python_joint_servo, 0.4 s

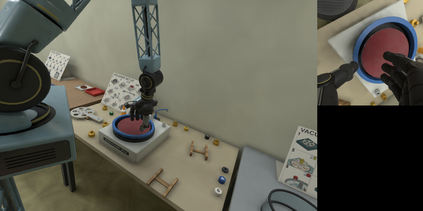R joints -21 34 -7 135 75 21 -143, 501 193 189, 2 29 -96, 9 95 29, 54, tips 0 -40 176, 30 38 178, 0 38 178, -30 38 178. Torso joints 647. Base. Camera 162 -456 630, 52 75 -41, 85 -51 13
arm.servo_j([-0.368, 0.598, -0.127, 2.348, 1.315, 0.361, -2.493])
arm.gripper.move(0.054)
arm.move_thumb(0.000, -0.040, 0.176)
arm.move_index(0.030, 0.038, 0.178)
arm.move_middle(0.000, 0.038, 0.178)
arm.move_ring(-0.030, 0.038, 0.178)
torso.move(0.647)
base.move(0.000, 0.000, 0.000)

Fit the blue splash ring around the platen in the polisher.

arm.servo_j([-0.472, 0.575, -0.033, 2.411, 1.755, 0.202, -2.486])
arm.gripper.move(0.080)
arm.move_thumb(0.000, -0.053, 0.176)
arm.move_index(0.030, 0.050, 0.178)
arm.move_middle(0.000, 0.051, 0.178)
arm.move_ring(-0.030, 0.050, 0.178)
